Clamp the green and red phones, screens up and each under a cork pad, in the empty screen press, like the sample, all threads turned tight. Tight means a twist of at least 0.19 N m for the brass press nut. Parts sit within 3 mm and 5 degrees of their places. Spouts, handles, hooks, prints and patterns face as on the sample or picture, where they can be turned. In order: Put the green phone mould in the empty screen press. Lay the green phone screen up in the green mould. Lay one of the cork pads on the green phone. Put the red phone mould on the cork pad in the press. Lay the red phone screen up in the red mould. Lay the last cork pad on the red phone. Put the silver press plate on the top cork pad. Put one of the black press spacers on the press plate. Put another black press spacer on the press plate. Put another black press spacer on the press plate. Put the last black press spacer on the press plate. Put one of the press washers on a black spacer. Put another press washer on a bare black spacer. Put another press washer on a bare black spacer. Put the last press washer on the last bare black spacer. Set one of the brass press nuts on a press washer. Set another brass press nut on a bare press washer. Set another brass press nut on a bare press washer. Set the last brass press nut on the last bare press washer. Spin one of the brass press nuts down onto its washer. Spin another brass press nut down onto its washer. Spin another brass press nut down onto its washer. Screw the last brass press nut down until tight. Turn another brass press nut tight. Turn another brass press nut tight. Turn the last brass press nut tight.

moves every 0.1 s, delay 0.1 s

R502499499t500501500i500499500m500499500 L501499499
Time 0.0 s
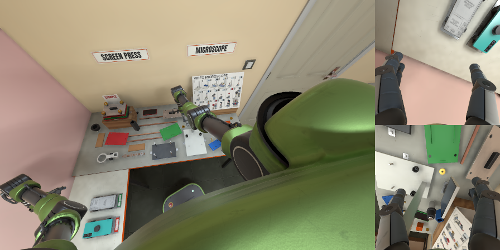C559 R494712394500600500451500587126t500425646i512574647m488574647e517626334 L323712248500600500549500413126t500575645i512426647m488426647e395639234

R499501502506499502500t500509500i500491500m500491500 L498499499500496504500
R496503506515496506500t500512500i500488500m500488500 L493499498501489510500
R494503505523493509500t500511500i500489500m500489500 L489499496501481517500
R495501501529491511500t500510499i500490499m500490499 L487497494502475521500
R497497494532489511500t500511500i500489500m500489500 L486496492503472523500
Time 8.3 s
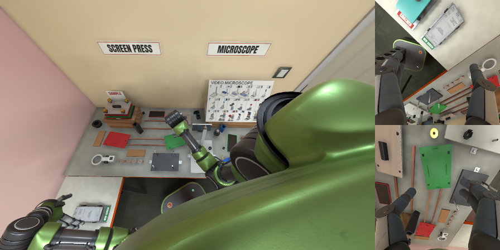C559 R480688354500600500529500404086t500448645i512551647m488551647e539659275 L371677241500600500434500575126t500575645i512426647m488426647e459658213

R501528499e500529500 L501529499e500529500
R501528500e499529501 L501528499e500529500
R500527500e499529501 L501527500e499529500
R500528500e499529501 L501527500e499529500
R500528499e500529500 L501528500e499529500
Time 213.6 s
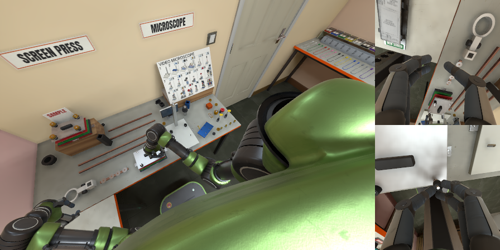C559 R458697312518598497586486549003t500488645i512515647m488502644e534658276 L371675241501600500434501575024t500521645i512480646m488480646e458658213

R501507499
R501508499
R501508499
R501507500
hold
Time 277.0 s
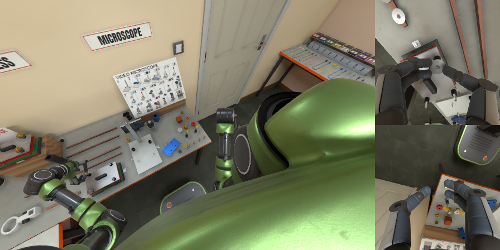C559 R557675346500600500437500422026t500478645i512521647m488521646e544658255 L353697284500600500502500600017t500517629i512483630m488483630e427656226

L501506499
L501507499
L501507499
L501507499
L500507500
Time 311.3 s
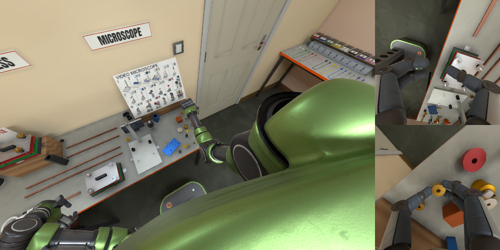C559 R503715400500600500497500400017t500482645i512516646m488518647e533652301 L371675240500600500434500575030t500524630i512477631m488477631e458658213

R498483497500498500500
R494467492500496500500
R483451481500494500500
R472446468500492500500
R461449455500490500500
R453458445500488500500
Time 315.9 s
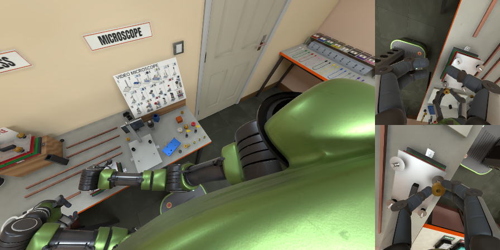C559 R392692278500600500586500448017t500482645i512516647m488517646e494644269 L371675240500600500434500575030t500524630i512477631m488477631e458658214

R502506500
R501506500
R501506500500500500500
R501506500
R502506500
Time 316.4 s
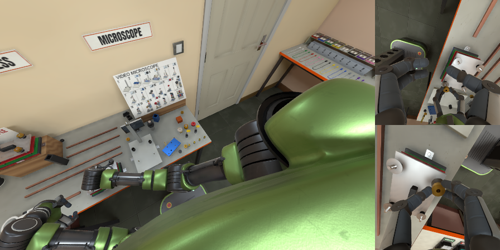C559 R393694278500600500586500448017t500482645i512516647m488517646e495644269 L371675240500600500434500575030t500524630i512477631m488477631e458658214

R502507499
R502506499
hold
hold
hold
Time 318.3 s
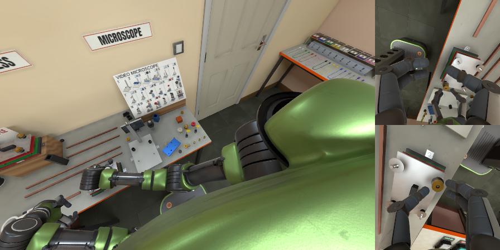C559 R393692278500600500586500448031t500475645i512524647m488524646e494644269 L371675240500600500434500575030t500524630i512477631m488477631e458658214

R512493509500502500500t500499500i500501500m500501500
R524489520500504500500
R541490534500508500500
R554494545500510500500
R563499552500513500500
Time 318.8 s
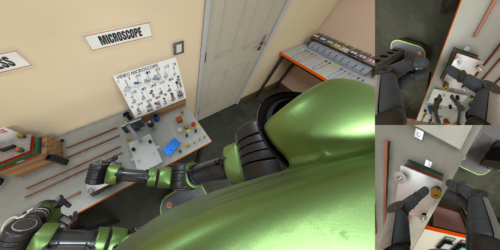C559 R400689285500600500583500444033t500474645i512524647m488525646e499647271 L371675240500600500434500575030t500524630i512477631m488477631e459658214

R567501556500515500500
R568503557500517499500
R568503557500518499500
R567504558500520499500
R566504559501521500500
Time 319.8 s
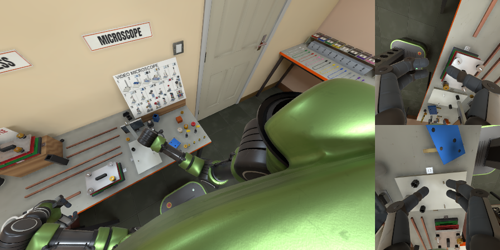C559 R449692331500600499546499411033t500474645i512524647m488525646e531658276 L371675240500600500434500575030t500524630i512477631m488477631e458658214

R550504573501523500500
R547504575501523499500
R544503577501523499500
R540503579501522499500
R538503580501521500500
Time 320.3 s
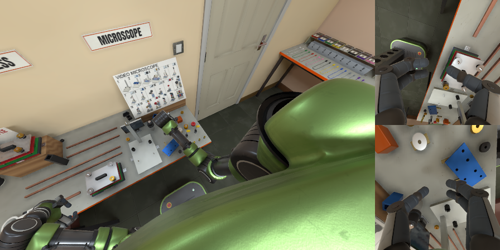C559 R468694360500600499516499401033t500474645i512524647m488525646e531657282 L371675240500600500434500575030t500524630i512477631m488477631e458658213

R536504581501520500500
R535505581501520500500
R535508581501519499500
R534513579501517500500
R532522574501515500500
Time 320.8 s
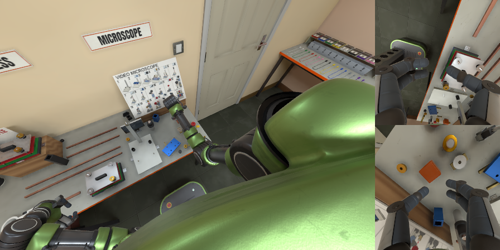C559 R483697394500600499487499401033t500474645i512524647m488525646e524650303 L371675240500600500434500575030t500524630i512477631m488477631e458658213

R528531566501513500500
R521537549501511500500
R514537532501508500500
R507527516
hold
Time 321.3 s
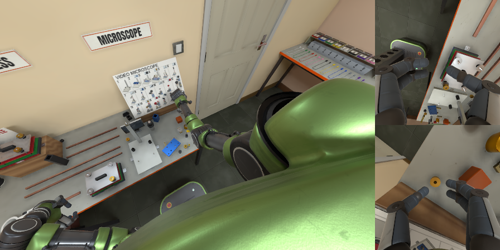C559 R491709413500600499473499404033t500474645i512524647m488525646e522642317 L371675240500600500434500575030t500524630i512477631m488477631e458658213

hold
R500501499
hold
hold
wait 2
R500499499
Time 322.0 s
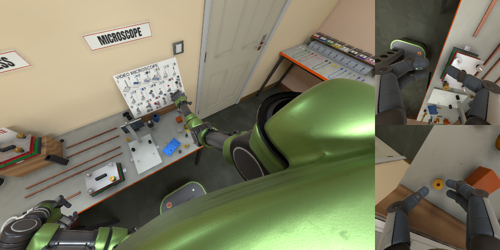C559 R491711414500600500472500404033t500474645i512524647m488525646e522641319 L371675240500600500434500575030t500524630i512477631m488477631e458658213

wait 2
R499501499
R499503499
R499505500
R500505500
R500506499
R501506499
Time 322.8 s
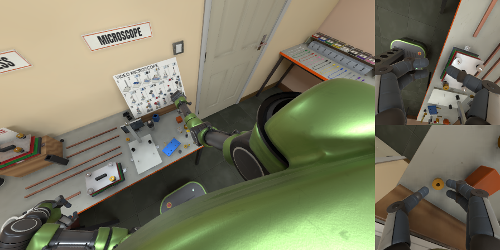C559 R491713414500600500472500404033t500474645i512524647m488525646e521640320 L371675240500600500434500575030t500524630i512477631m488477631e458658213

R500506499
R500506499
R500506499
R501506499
R501506499
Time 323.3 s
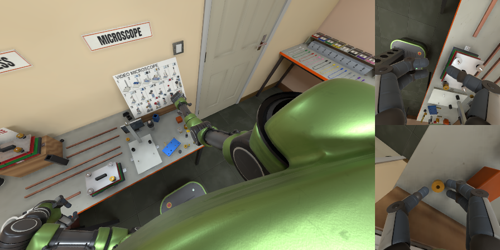C559 R490715414500600500472500404033t500474645i512524647m488525646e521640320 L371675240500600500434500575030t500524630i512477631m488477631e458658213

R501507499
hold
R500503500
hold
hold
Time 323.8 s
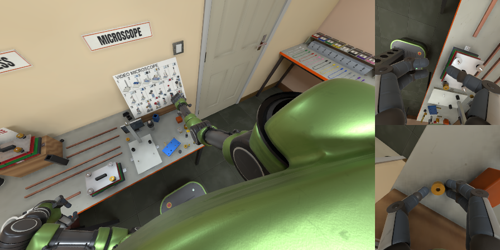C559 R490718414500600500472500404033t500474645i512524647m488525646e521639321 L371675240500600500434500575030t500524630i512477631m488477631e458658213

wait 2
R501499499500501500500t500504500i500495500m500496500
hold
Rt500504500i500495500m500496500
Rt500504500i500495500m500496500
Rt500504500i500495500m500496500
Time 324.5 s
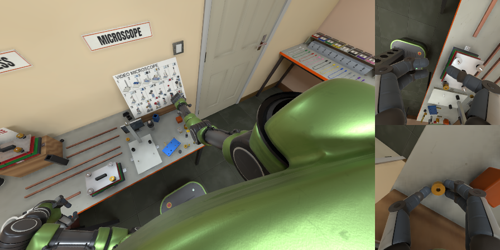C559 R490718414500600500472500404025t500478645i512520647m488521646e520639321 L371675240500600500434500575030t500524630i512477631m488477631e458658213

Rt500504500i500495500m500496500
Rt500499500i500500499m500496500
Ri500500499m500496500
R501498499m500496500
R501496499t500505499i500496499m500499500
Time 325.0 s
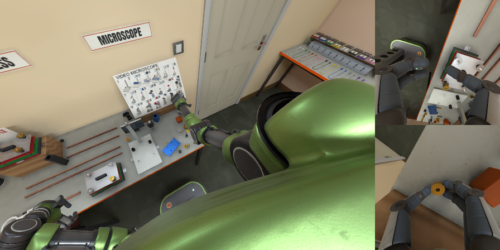C559 R490718414500600500472500404022t500479645i512519646m488516646e520639321 L371675240500600500434500575030t500524630i512477631m488477631e458658213

R501492499t500509498i500493499m500498499
R500490499t500508498i500495499m500499499
R500491499t500507498i500494498m500496498
Rt500507497i500492497m500494497
Rt500508497i500491497m500494498
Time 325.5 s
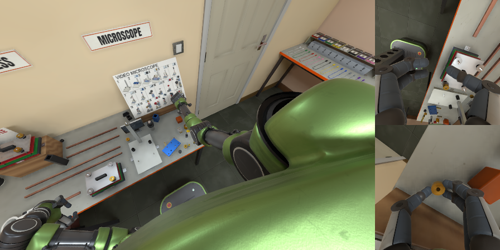C559 R491716414500600500472500404019t500481645i512518647m488516646e521640320 L371675240500600500434500575030t500524630i512477631m488477631e458658213

R501498499
hold
hold
R500483496500499500500
R498467491500497500500
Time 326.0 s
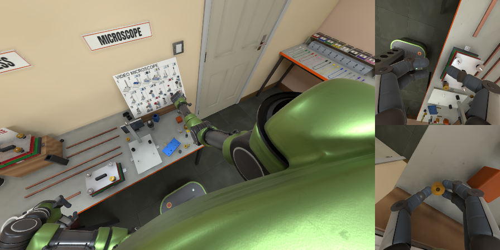C559 R491715414500600500472500404018t500481645i512518646m488516646e521640320 L371675240500600500434500575030t500524630i512477631m488477631e458658213

R494451478500495500500
R490446462500493500500
R484449446500491500500t500509497i500491497
R481457433500490500500t500510497i500490497m500493498
R479468425500489500500t500511496i500489496m500492497
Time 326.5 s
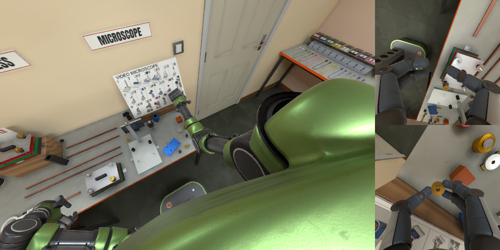C559 R487697402500600500479500402018t500481645i512518646m488515646e524648306 L371675240500600500434500575030t500524630i512477631m488477631e458658213

R478477420499488500500
R477485418499487500500i500488496
R476490416499486499500
R475494416499485500500
R472497417499485500500
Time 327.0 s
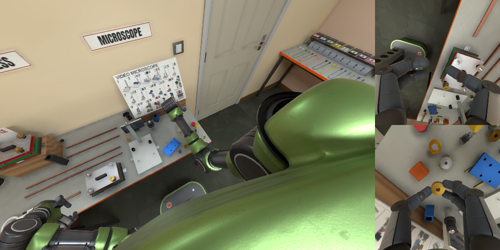C559 R479690375500600501494501400017t500482645i512517646m488515646e528655290 L371675240500600500434500575030t500524630i512477631m488477631e458658213

R467498420499484500500
R462499423499484500500
R454499428499484500500
R448500431499484500500
R441499437499484500500
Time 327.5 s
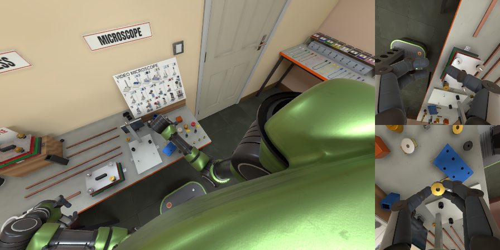C559 R463689342500600501517500401017t500482645i512517646m488515646e533658276 L370675240500600500434500575030t500524630i512477631m488477631e458658214

R436499442499484500500
R431499449499484501500
R427499454499485501500
R424499460500485501500
R422499463500486501500
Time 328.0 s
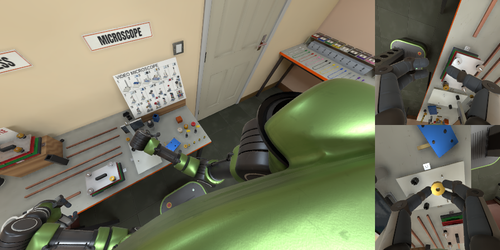C559 R438689322501600500537500407017t500482645i512517646m488515646e520655277 L371675240500600500434500575030t500524630i512477631m488477631e458658214

R421498466500486501500
R421498467500487501500
R421497468499487501500
R421498468499488501500
R423498470500490501500
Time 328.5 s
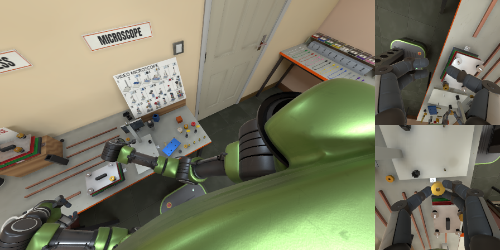C559 R410689310501600500552500415017t500482645i512517646m488515646e502648278 L371675240500600500434500575030t500524630i512477631m488477631e458658213

R427500471500491501500
R439504476500493501500
R454508482500495501500
R472507489500497501500
R487504495
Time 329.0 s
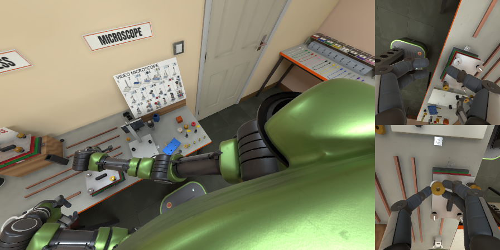C559 R382690299501600500562499422017t500482645i512517646m488515646e477630276 L371675240500600500434500575030t500524630i512477631m488477631e459658214

R496501498
hold
hold
hold
hold
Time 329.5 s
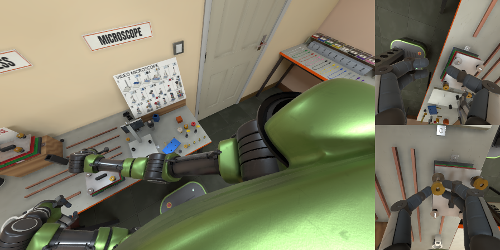C559 R379691298500600500563500422017t500482645i512517646m488515646e476628276 L371675240500600500434500575030t500524630i512477631m488477631e459658214

hold
R502499500
R503499500
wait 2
Ri500487495m500494498
hold
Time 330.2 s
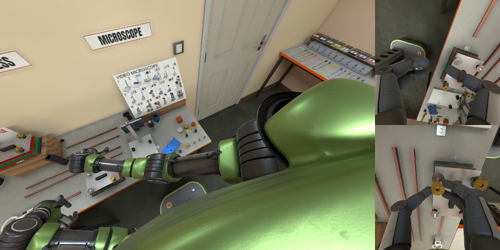C559 R379691298500600500563500422017t500482645i512517646m488515646e476629276 L371675240500600500434500575030t500524630i512477631m488477631e459658214

hold
R502499500
R504501500
R505502501
R506504502
R505504502
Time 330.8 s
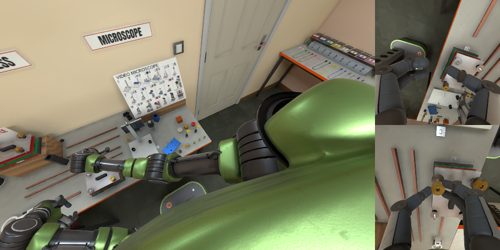C559 R380692298500600500563500422017t500482645i512517646m488515646e477629276 L371675240500600500434500575030t500524630i512477631m488477631e459658214

R504505501
R502505500
R502506500
R501506500
R501506500
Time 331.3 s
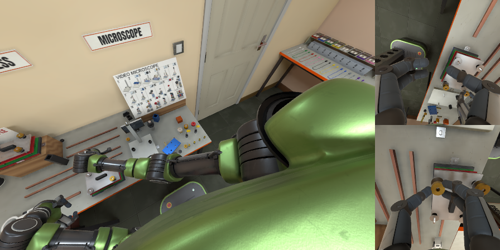C559 R381694299500600500563500422017t500482645i512517646m488515646e478630276 L371675240500600500434500575030t500524630i512477631m488477631e459658214

R501506500
R502506499
R502505499
hold
hold
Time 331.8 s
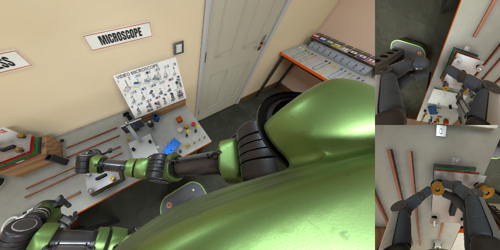C559 R381697299500600500563500422017t500481645i512517646m488515646e477630276 L371675240500600500434500575030t500524630i512477631m488477631e459658214

hold
Rt500508498i500491497m500495499
R501500500t500503499i500497499m500499499
Rt500499500i500501500m500501500
R501499500t500498500i500502500m500502500
R502496500t500497500i500503500m500503500
R502492500t500496500i500504500m500504500
R502487499m500504500
R502484499i500503500m500505500
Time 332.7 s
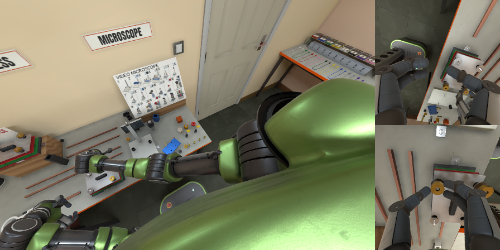C559 R381696299500600500563500422026t500477645i512521646m488519646e477630276 L371675240500600500434500575030t500524630i512477631m488477631e459658214

R501486499i500502500
Rt500499500i500502500m500503500
hold
R501498500
hold
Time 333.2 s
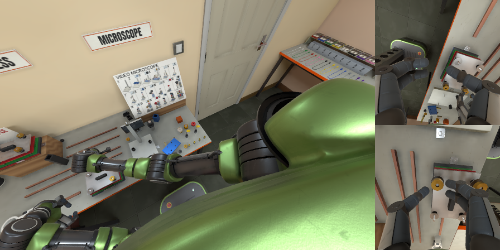C559 R381692299500600500563500422031t500475645i512524646m488523646e478630276 L371675240500600500434500575030t500524630i512477631m488477631e459658214

Rm500501500
R504498500
R514494504500501501500
R528491508500503501500
R548494515500505500500
R563499519500508500500
R574505522500510500500
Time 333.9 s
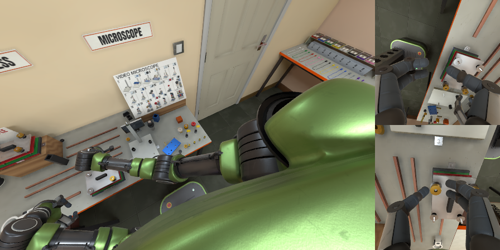C559 R387690301499600500561500421032t500475645i512524646m488524646e484636276 L371675240500600500434500575030t500524630i512477631m488477631e459658214

R579507523500511500500
R580509524500513499500
R581509524500514499500
R581509525500515499500
R581509525500515499500
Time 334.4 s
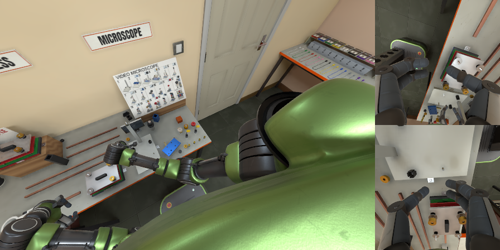C559 R416693310499600500548500412032t500475645i512524646m488524646e508651277 L371675240500600500434500575030t500524630i512477631m488477631e458658214

R581509525500516499500
R581510524500516499500
R581510524500516500500
R580509524500516500500
R580509524500515499500
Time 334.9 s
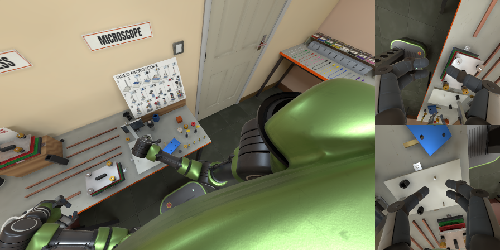C559 R447697320499600500529500404032t500475645i512524646m488524646e532658274 L371675240500600500434500575030t500524630i512477631m488477631e458658213

R580509524500515499500
R580510524500514499500
R580512524501513499500
R576516523501511499500
R570521520501510499500
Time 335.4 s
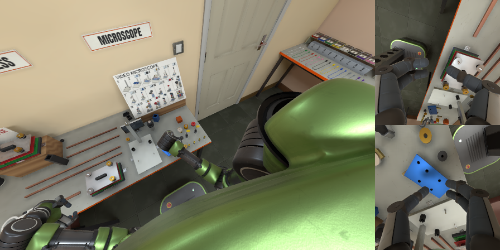C559 R481701331499600499508499400032t500475645i512524646m488524646e553658262 L370675240500600500434500575030t500524630i512477631m488477631e458658214

R554526515501508500500
R537528510501506500500
R521522506
hold
hold
